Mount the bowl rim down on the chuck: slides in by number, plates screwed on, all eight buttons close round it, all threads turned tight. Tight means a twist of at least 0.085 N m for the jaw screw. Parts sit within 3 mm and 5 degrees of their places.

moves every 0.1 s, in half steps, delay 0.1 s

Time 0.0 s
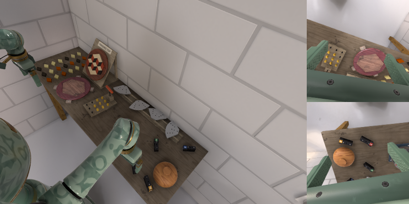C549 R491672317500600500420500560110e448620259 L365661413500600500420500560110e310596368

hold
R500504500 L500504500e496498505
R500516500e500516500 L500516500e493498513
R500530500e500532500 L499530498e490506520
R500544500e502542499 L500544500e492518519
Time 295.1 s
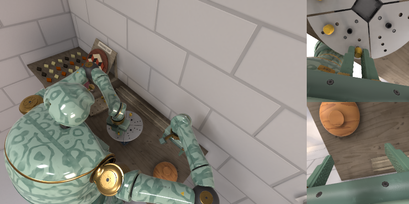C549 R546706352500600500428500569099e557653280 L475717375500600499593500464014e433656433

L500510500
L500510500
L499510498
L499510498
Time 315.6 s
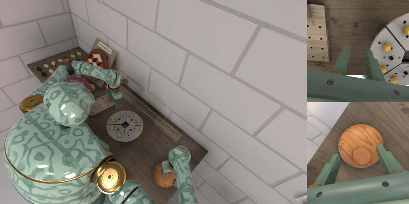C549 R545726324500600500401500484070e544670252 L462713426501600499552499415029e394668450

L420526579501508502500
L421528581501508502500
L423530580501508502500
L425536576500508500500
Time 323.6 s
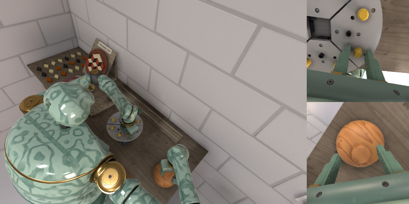C549 R545730328500600499401500484070e547668256 L489720375500600499563499423029e440664429

R495528516 L468442537
R497524510 L448448560
R498516504500500500460 L431460578
R497508500500500500460 L424472584
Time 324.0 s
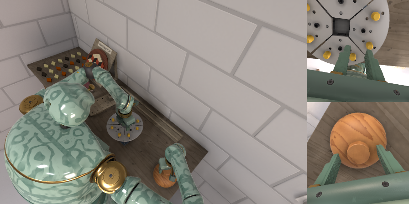C549 R544736332500600499401500484070e551668261 L482709383501600500563499423029e431656435

R499502498502500499460 L423478587
R500500497500500500490 L422482588
R499500498500500500490 L422486588
R500500500500500500490 L422488588e384512526
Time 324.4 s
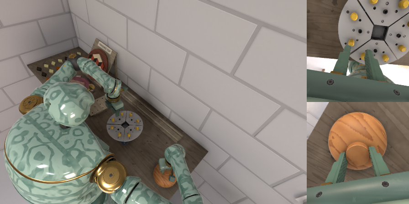C549 R543737332500600499401500484043e551668261 L466703401501600499563499422029e408654446

L422490588e388516515
L423494587e389516507
L427498582e400518499
L438504570
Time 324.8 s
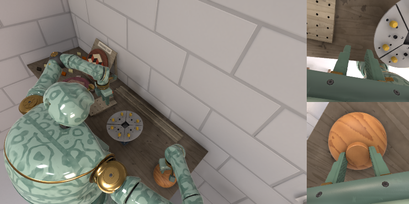C549 R544738332500600500401500484043e551668261 L449701420501600500563499422029e383657450

L452512555
L470518533
L485518514
L495512504
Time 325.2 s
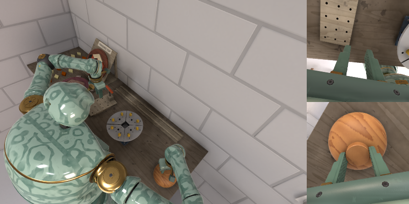C549 R543738332500600500401500484043e551668261 L439703432501600500563499422029e369661448

hold
hold
hold
R499482498 L500500500
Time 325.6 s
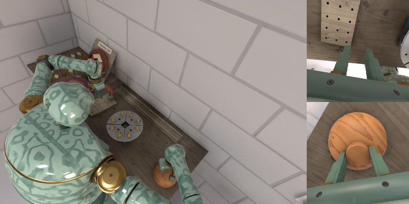C549 R544738332500600500401500484043e551668261 L438705433501600500563500423029e368662448

R497460500
R494434505
R489414511
R476402524
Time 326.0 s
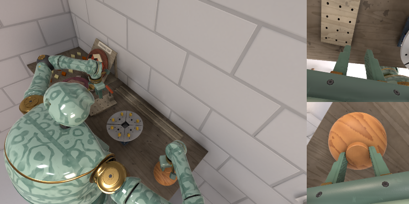C549 R543727332500600500401500484043e550667261 L438705433501600500563500423029e368662448

R462400536
R447412553e529446574 Le500500500
R434426566e528430592
R426442575
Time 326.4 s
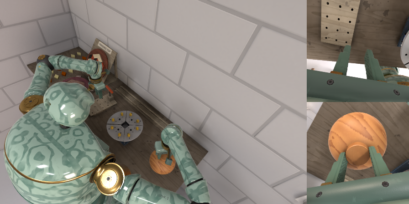C549 R534708342500600499401500484043e555660270 L438705433500600500563500423029e368662448

R420458579
R415470583
R414476584
R414480584
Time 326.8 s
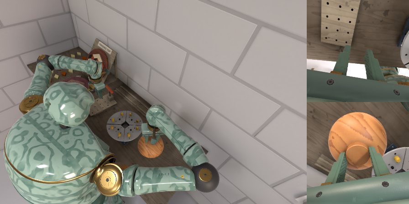C549 R517699359500600499401500484043e557645296 L438705433500600500563500423029e368662448

R414482584
R414484584
R415488586
R415498583
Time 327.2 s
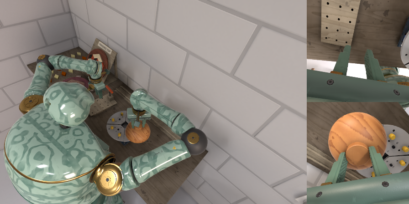C549 R499696377500600499401500484043e550635322 L438705433500600500563500423029e368662448

R420508579
R436522564
R454534545
R476534521
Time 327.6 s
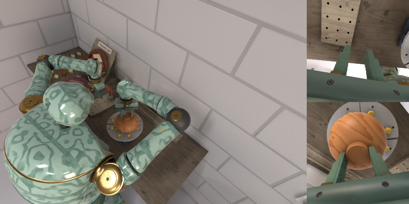C549 R483699392500600499401500484043e538633343 L438705433501600500563500423029e368662448

R490526507
R497514500
hold
hold
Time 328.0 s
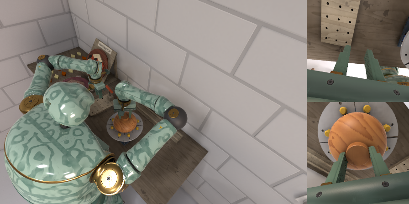C549 R481704394500600500401500484043e536636348 L438705433501600500563500423029e368662448

hold
R498504501
R498508501
R500508500
R499508498
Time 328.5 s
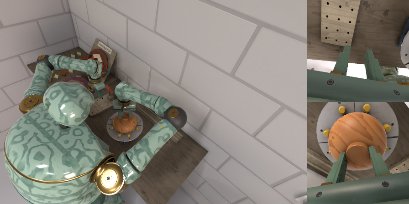C549 R481705394500600499401499484043e536637348 L438705433501600500563500423029e368662448

R499510498
R500510500
R500508500
R500508500
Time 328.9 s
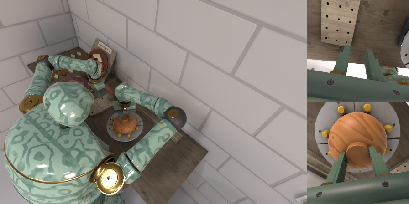C549 R481707394500600499401499484043e536638349 L438705433501600500563500423029e368662448

R499510498
R499510498
R499508498
R500508500
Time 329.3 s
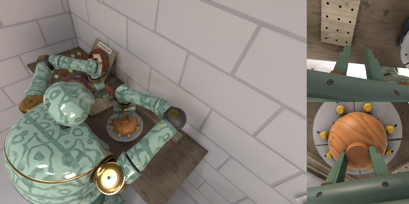C549 R481710394500600500401499484043e537640349 L438705433501600500563500423029e368662448

hold
hold
hold
R502504499500500500527
hold
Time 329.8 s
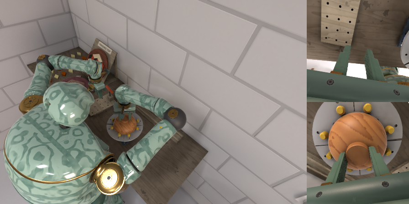C549 R481710394500600500401500484043e537640349 L438705433501600500563500423029e368662448

R500502500
R499494498
R499480498
R499466498
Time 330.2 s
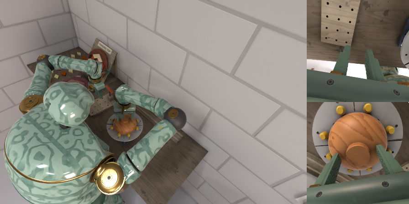C549 R481710394500600499401499484070e537640349 L438705433501600500563500423029e368662448

R500444497
R504426492
R513418477
R523420464
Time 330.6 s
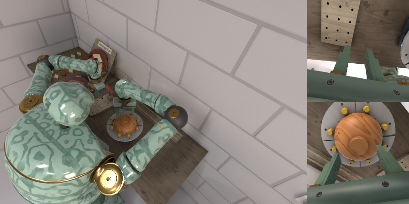C549 R482697393500600500401500484070e536633346 L438705433501600500563500423029e368662448

R534428449
R539436439
R539446439
R534456449
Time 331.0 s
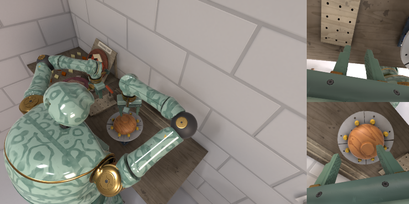C549 R490682382499600500401499484070e540625332 L438705433501600500563500423029e368662448

R525468463
R516478475
R507490487
R504496495
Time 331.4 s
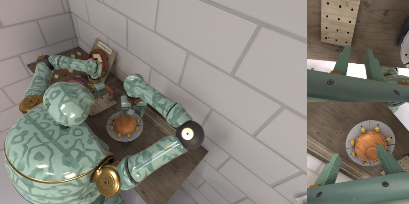C549 R494675375499600500401499484070e543622321 L438705433501600500563500423029e368662448

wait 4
R499500498
hold
R497500500
hold
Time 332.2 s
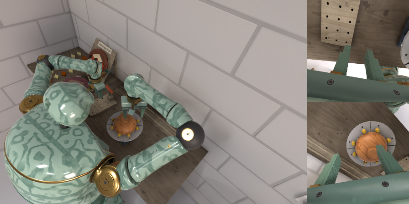C549 R495675375500600499401500484070e543622320 L438705433501600500563500423029e368662448

hold
hold
hold
hold
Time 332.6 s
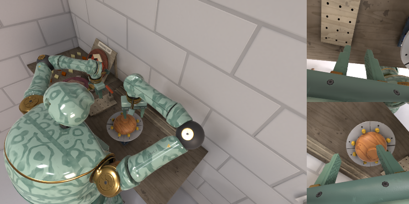C549 R494675375500600499401500484070e543622321 L438705433501600500563500423029e368662448

hold
hold
hold
hold
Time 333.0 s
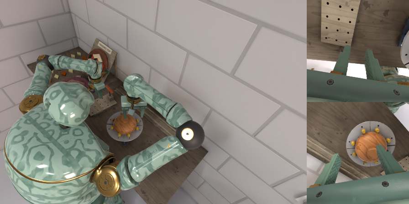C549 R494675375500600499401500484070e543622321 L438705433501600500563500423029e368662448

done
